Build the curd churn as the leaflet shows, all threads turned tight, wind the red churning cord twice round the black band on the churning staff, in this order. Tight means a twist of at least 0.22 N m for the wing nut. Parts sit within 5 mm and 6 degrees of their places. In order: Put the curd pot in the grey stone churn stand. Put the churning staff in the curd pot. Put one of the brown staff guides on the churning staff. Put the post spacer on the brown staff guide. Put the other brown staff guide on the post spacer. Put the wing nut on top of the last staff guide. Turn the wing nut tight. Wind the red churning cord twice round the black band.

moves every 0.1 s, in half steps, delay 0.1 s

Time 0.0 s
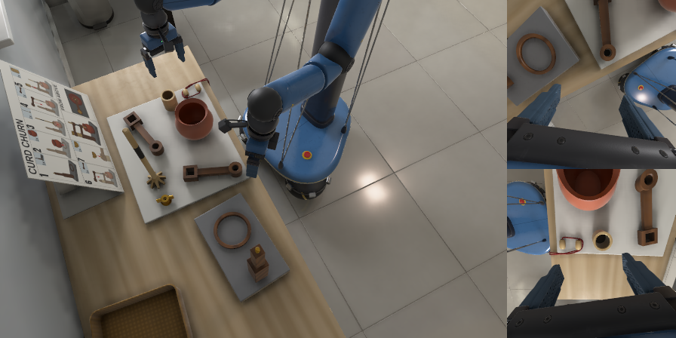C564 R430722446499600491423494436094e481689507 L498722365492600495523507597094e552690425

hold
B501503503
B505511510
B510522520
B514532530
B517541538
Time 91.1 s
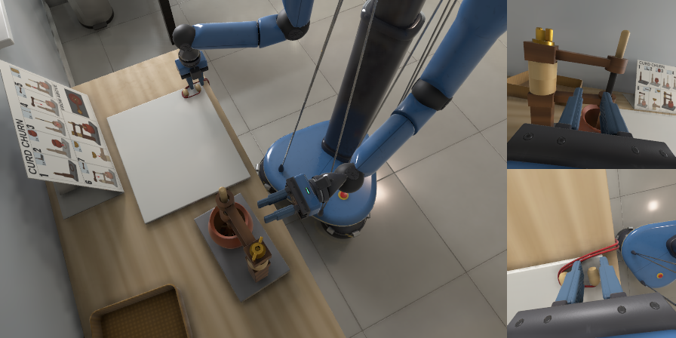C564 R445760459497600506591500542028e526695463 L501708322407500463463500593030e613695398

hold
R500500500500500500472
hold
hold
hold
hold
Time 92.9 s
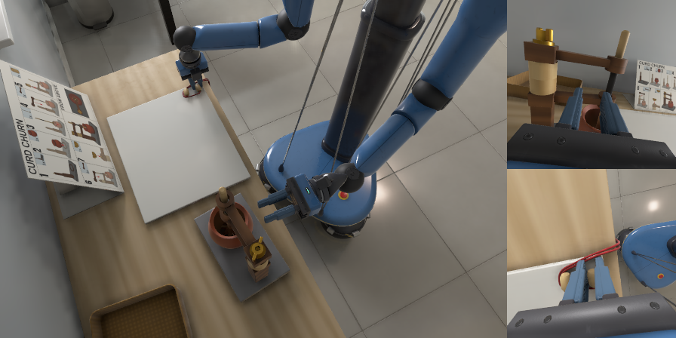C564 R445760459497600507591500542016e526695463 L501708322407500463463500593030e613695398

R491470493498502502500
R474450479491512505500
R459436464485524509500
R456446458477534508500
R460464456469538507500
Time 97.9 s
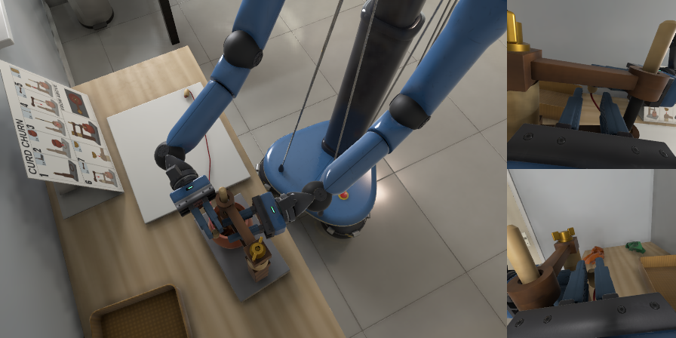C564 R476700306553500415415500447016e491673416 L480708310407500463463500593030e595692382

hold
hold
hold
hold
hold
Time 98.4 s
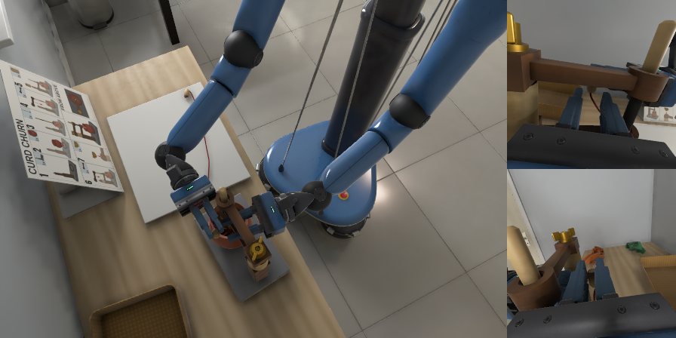C564 R476700306553500415415500447016e491673416 L480708311407500463463500593030e595692382

hold
hold
hold
R500500500
L498500498
R498498500 L490500495
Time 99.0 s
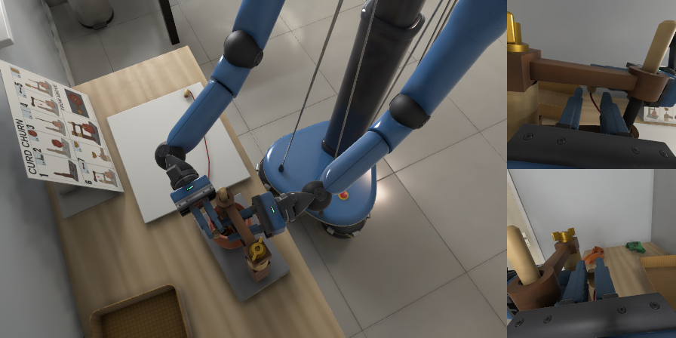C564 R476700306553500415415500447016e491673416 L480708311407500463463500593030e595692382

R498496500 L485500493
L479500490
L477498490
L479500492
L484500495
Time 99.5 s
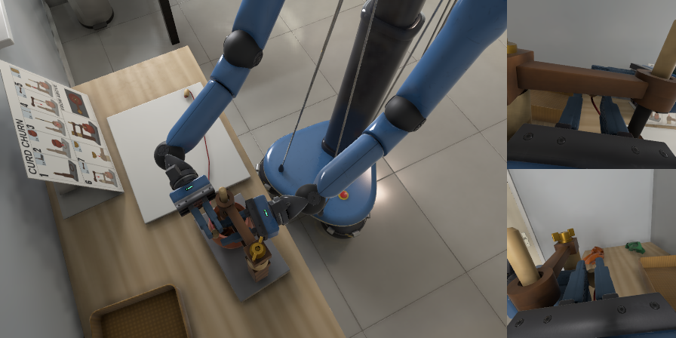C564 R476700306553500415415500447016e491673416 L475708308407500463463500593030e590690379

L492500497
hold
hold
L502500500500502498470
hold
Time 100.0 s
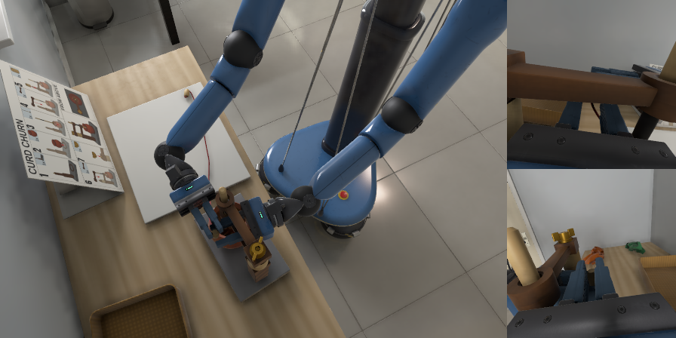C564 R476700306553500415415500447016e491673416 L473708307407500463463500593030e588689378

L500498500500500500500
hold
R500500500502500500500
hold
hold
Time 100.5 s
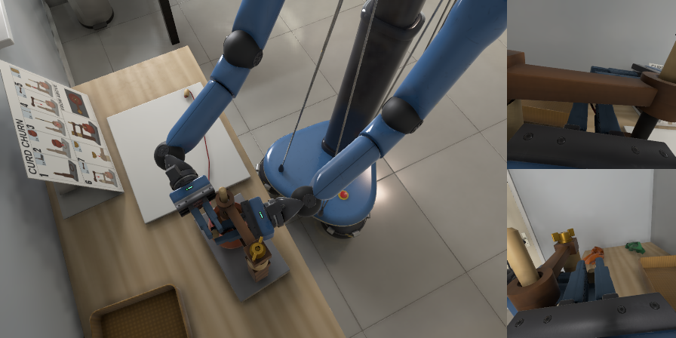C564 R476699306553500415415500447016e491673416 L473708308407501464464500593016e588689378

hold
R500500502500500500512
hold
hold
hold
R500500504
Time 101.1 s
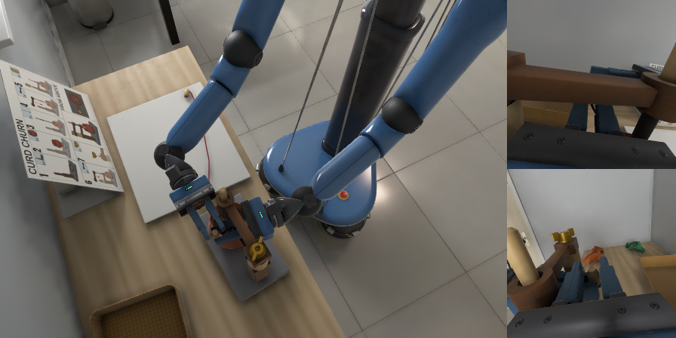C564 R476700306553500415415500447028e491673416 L473708307407501464464500593016e588689378

R493500515
R481500534 L506500503
R464500557 L515500507
R461500575500502500500 L527500513
R476500586500508500500 L542498518
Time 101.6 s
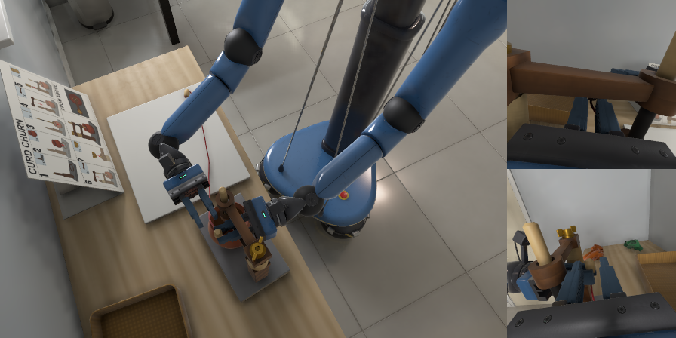C564 R470700316552500415415500448028e491676422 L475708308407501464464500593016e590690379

R502500587500514500500 L554496525
R539500576498518500500 L555496529
R567498559498522500500 L553498533
R585498538498522500500 L547498539
R586498520498518500500 L536498546
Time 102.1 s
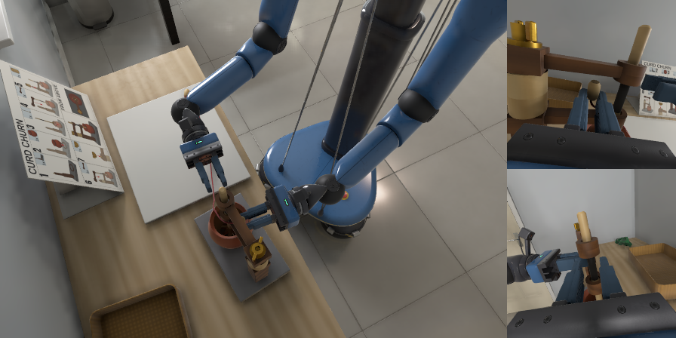C564 R478700336538501407407500462028e508691445 L489708316407501464464500593016e602694388

R577498497498514500500 L519500552
R560500480500510498500 L507500551
R535502465500504498500 L498500540
R516502461 L496502526
R509500469 L497500510
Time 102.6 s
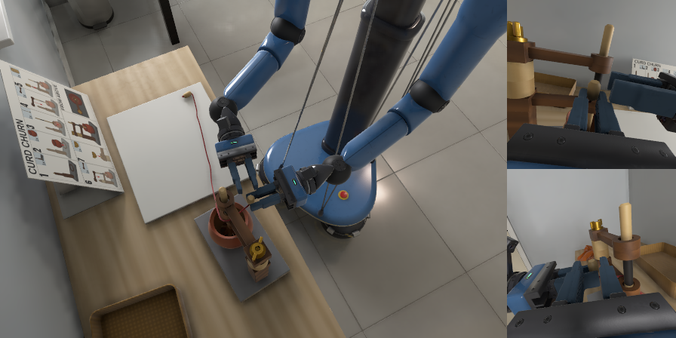C564 R494700332529500404404500471028e522694455 L493708329407501464464500593016e611695397

R506500478 L500500502
hold
hold
hold
R500498500500500500472
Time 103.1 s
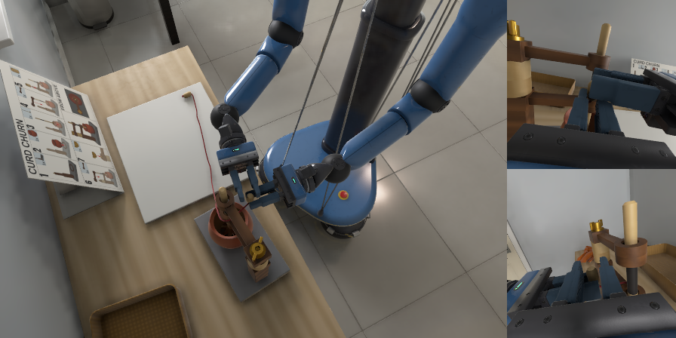C564 R495700328529500404404500471028e520694452 L493708329407501464464500593016e612695397

hold
hold
hold
hold
hold
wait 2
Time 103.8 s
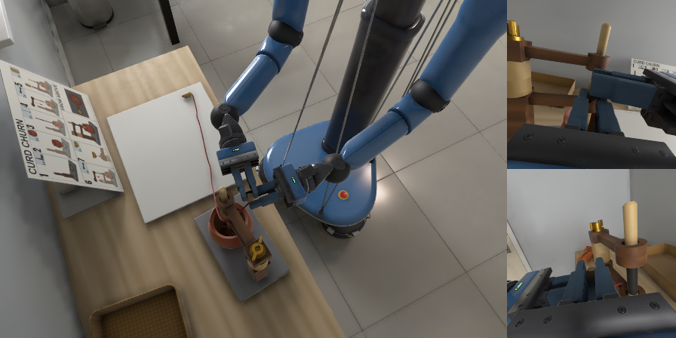C564 R495700328529500404404500471017e520694452 L493708329407501464464500593016e612695397

R500500500 L500500500500500500513
hold
hold
hold
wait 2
L504500502
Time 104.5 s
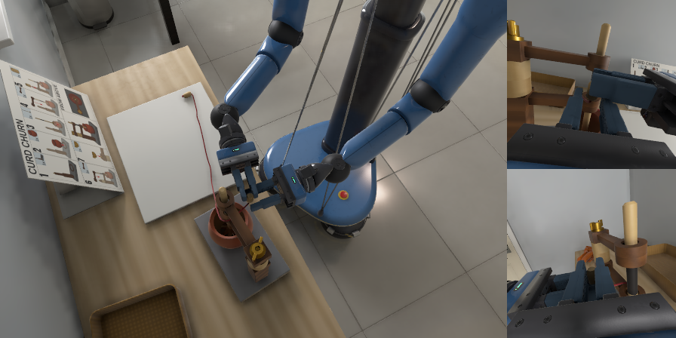C564 R495700328529500404404500471017e520694452 L493708329407501464464500593029e612695397

L514500505
R499500506 L526498506
R492500517 L530498501
R481498528 L527498491
R468498541500498500500 L512498475
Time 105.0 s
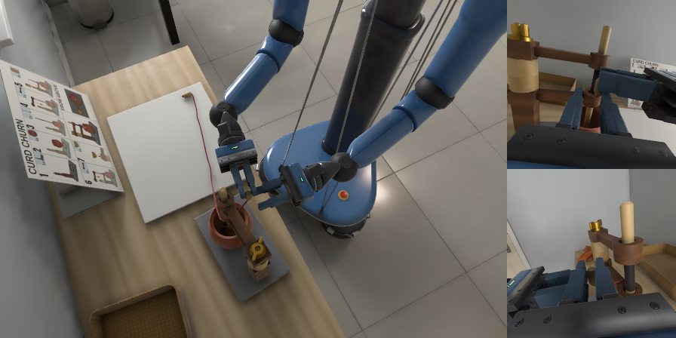C564 R494700331529500404404500471017e520694453 L498708330407501464464500593029e615695399

R452500544500494500500 L497498466
R439500530500490500500 L489500463
R433500512500488500500 L483502466
R434502494500484500500 L479500470
R438500478500484500500 L474500473
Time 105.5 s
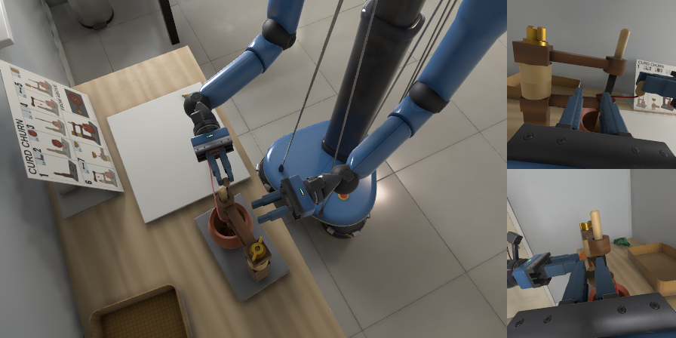C564 R479700338537500407407500463017e515693451 L497708321407501464464500593029e611695396

R443498462500484500500 L472500477
R457498450502484500500 L470500481
R473500441502486502500 L470500481
R490500435500488502500 L471500483
R510498433 L473500483
